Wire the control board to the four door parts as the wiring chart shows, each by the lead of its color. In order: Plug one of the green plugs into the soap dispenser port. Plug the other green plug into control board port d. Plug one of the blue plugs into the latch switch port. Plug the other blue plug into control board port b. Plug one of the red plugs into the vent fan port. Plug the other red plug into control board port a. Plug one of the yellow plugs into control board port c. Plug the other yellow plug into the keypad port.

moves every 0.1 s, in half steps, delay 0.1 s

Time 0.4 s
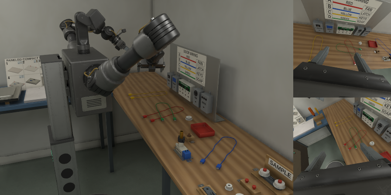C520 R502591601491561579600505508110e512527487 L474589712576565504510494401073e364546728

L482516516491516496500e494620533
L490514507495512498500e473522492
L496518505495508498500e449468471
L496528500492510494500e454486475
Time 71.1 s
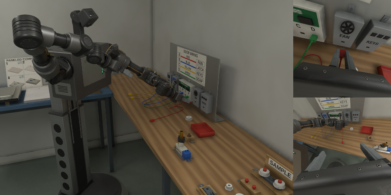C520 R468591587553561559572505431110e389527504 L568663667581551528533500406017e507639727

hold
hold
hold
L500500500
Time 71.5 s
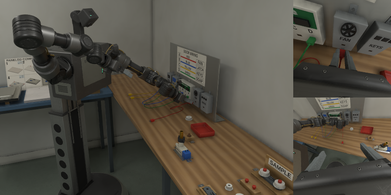C520 R468591587553561559572505431110e389527504 L572664669581551529534500406017e507638727

hold
hold
hold
hold
L508500501
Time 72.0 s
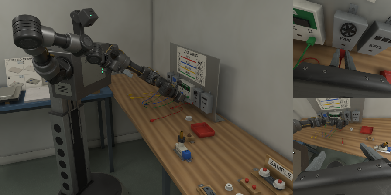C520 R468591587553561559572505431110e389527504 L572664669581551529534500406017e507638728

L517500505
L521498507
L521498507
L519500506
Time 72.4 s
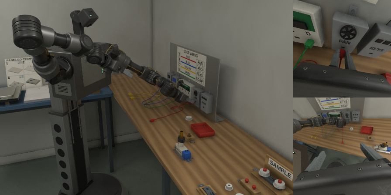C520 R468591587553561559572505431110e389527504 L575664670581552529534500406017e507637728

L518504508
L523504508
L526506509
hold
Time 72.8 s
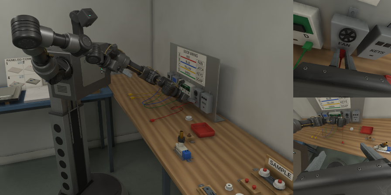C520 R467591586553561559572504431110e389527504 L577664671581552529533500406017e508637728

L513504506
L505502502
L497500501
L496500500
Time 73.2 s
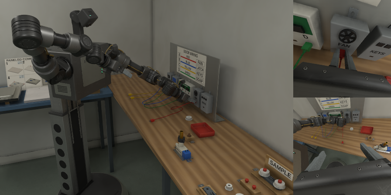C520 R468591587553561559572505431110e389527504 L577664671581552529534500406017e508637728

hold
hold
L496500498500500500517
hold
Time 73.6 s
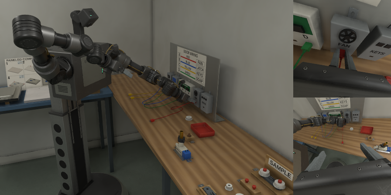C520 R468591587553561559572505431110e389527504 L577664671581551529533500406017e508636728

hold
hold
hold
hold
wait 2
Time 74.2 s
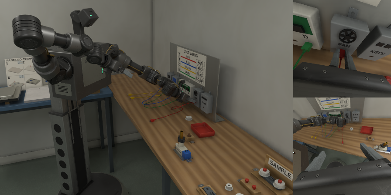C520 R468591587553561559572505431110e389527504 L577664671581551529533500406021e508636728

hold
L500500500
L498496499
L488480497
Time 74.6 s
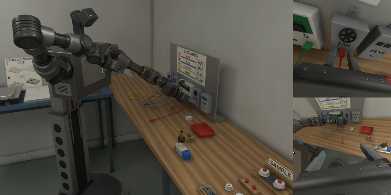C520 R468591587553561559572505431110e389527504 L577664671581551529533500406034e508636728

L477464492500504500508
L479462489501516498500
L485470489502528496500
L490476489502536495500
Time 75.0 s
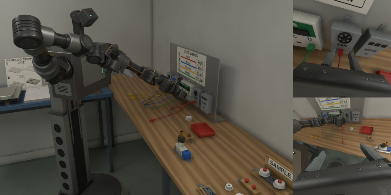C520 R468591586553561559572505431110e389527504 L573658669583551523526500404042e506638729

L490478489502538495500
L493482490501538492500
L495488491501534494500
L497496492502528496500
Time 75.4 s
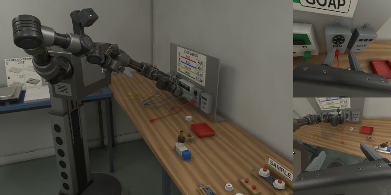C520 R468591587553561559572505431110e389527504 L572654667589546501501501400042e506631739

L494506493503520499500e531406524
L495506496501516498500e528406517
L492508499501514498500e523416512
L490506502503516499500e516428509
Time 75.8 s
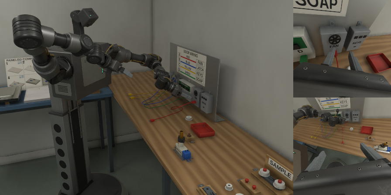C520 R468591587553561559572505431110e389526504 L571654665589545489487502401042e512612745

L485506500503520499500e509446508
L481504494503528497500e497468516
L475504487504534495500e489482521
L473500486505538493500e484490526
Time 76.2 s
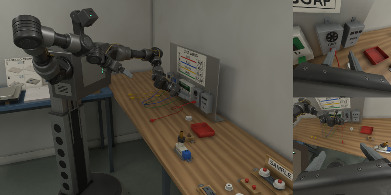C520 R468591587553561559572505431110e389527504 L567655664587544476471505404042e513600747

L472500485507540494500
L469502486507540494500
L470504485507540494500
L469506486509540495500
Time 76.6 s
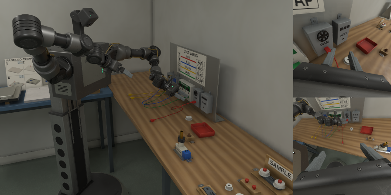C520 R468591587553561559572505431110e389526504 L561655661579542455447510416042e510598753

L469506486509538495500
L466508487508538497500
L466508487508538497500
L468508488510540498500
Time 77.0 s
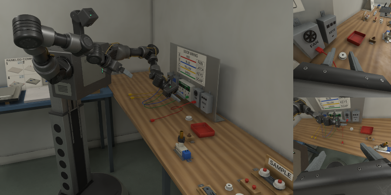C520 R468591587553561559572505431110e389526504 L555656658566543438427517434042e506596758

L466508487511540496500
L466510487510540498500
L466512487512538499500
L465512489512538499500
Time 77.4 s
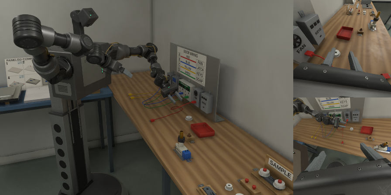C520 R468591587553561559572505431110e389526504 L548658656548546426412523458042e504594761

L464514488512538499500e505484498
L465514491512538499500e510482491
L465514491513538501500e512486488
L465514491513538501500e512490488
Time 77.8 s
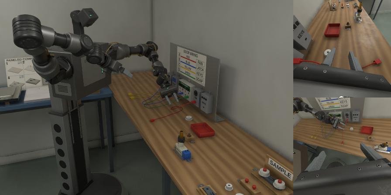C520 R468591587553561559572505431110e389527504 L541661654528552420405526484042e504591760

L465516491513538501500e516490483
R500500500 L463516490514538502500e521488477
L464516493514538504500e523488473
L462516492514538504500e528486466
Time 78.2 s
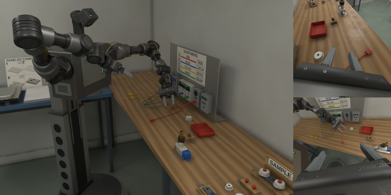C520 R468591587553561559572505431110e389527504 L534664652506560420404525512042e507589757

L464518493514538504500
L464518493514538504500
L464516493513538506500
L461518494514536508500e529498454
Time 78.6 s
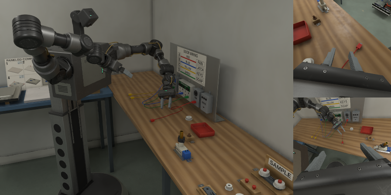C520 R468591587553561559572505431110e389527504 L526668650483567427410520539042e513587750

L463518495514536508500e531502450
L463518495513536510500
L464518493510536511500
L466520492512536512500
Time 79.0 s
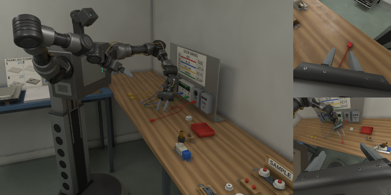C520 R468591587553561559572504431110e389526504 L519671649462571440422511562042e519586740

L470518493510534511500
L478514495509526508500
L484512497506518507500
hold
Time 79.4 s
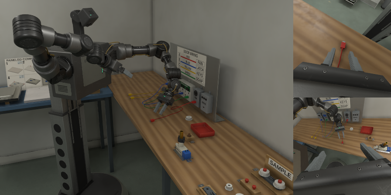C520 R468591586553561559572505431110e389526504 L514675648446571455436501577042e525586727

L496502500
hold
hold
hold
L486512487
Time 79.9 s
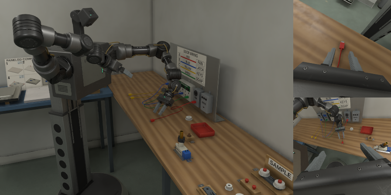C520 R468591587553561559572505431110e389526504 L513675648444571456438500579042e526586724

L470524478500498500500
L464530473
L470528478500496500500
L479528484
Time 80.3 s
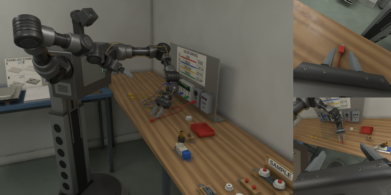C520 R468591587553561559572505431110e389526504 L508679644445571456438500578042e526589722

L485524489
L492514492
hold
L500500500
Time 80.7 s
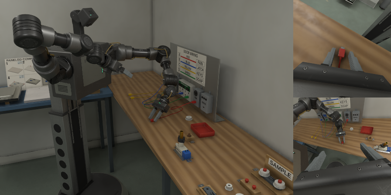C520 R468591587553561559572505431110e389526504 L505684642445571455437500577042e527593720

L499500502500500500460
L499500502500500500460
L500500500500500500460
hold
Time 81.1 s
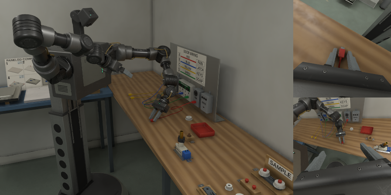C520 R468591587553561559572505431110e389526504 L505684642445571455437500577025e526593721

hold
hold
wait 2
L499474502
L497448503502498501500
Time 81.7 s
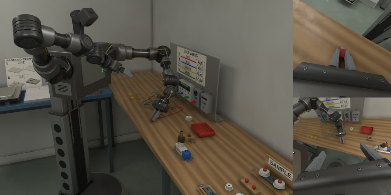C520 R468591587553561559572505431110e389526504 L505684641445571455437500577017e526593720

L488420512505488504500
L477410527509478510500e481452568
L487418555510468513500e464458598
L505440579510466513500e453468608
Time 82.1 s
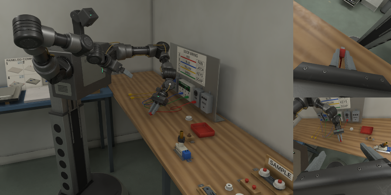C520 R468591586553561559572505431110e389526504 L503670644447571453431496572017e524586729

L519458585510462511500
L526466579512462507500
L530470570513462506500
L531474564512462503500
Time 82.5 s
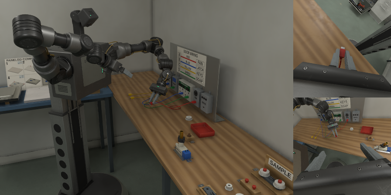C520 R468591587553561559572505431110e389527504 L505660660455571445415486551017e513581750

L531478559513462501500
L530480557511462500500
L529484552512462499500
L528486550510462498500
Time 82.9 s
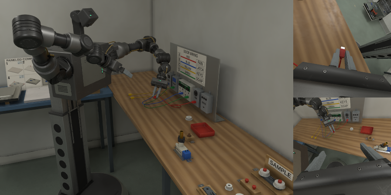C520 R468591587553561559572505431110e389527504 L511655672469575441405481525017e501581764

L529488548510462498500
L528490545511462496500
L528494545509460495500
L529496543507460494500
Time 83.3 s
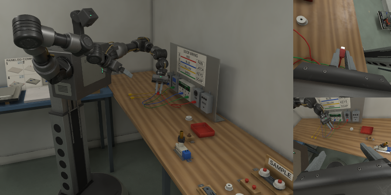C520 R468591587553561559572505431110e389527504 L517653682487579440402482498017e490583773

L526500540507460494500
L527500538508460492500
L527502538508462492500
L527502538507462494500
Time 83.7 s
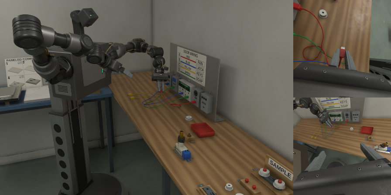C520 R468591587553561559572505431110e389527504 L523652691507582444406487470017e481586779

L526504535506460492500
L525506533506460492500e474516510
L525508533506460492500
L526508531503460493500
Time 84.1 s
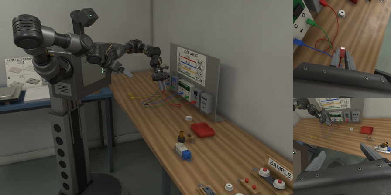C520 R468591587553561559572505431110e389527504 L528653698525584452417493445017e475588782

L524510530503460493500
L522510529504460491500
L523510528504462491500
L521512527501462492500
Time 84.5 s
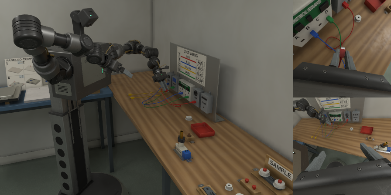C520 R468591587553561559572505431110e389527504 L533655704542583463435499424017e473589783

L521512527501460492500
L519510526501460492500
L520508524501460492500
L520510524500462491500
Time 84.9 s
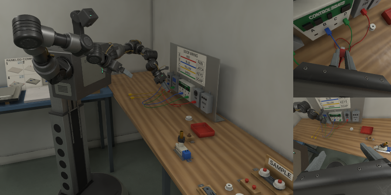C520 R468591587553561559572505431110e389527504 L537657710555580478459503409017e475589782

L520510524500462491500
L518510523500460491500
L518508523500460491500
L517508521499460493500
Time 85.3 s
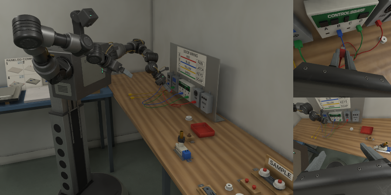C520 R468591587553561559572505431110e389527504 L541659715564577493485504401017e482587778

L517508521499460493500
L517508521499460493500
L517508521499460493500
L518508519499462493500
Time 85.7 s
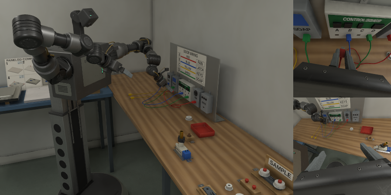C520 R468591587553561559572505431110e389527504 L544661719567573510513502401017e496584769

L524510519501472494500
L528512521499482497500
L528512521
L521510516
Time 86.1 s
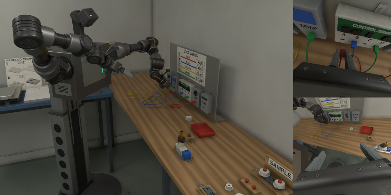C520 R468591586553561559572505431110e389527504 L549663722567571523532501405017e506582759

L512506507
hold
hold
hold
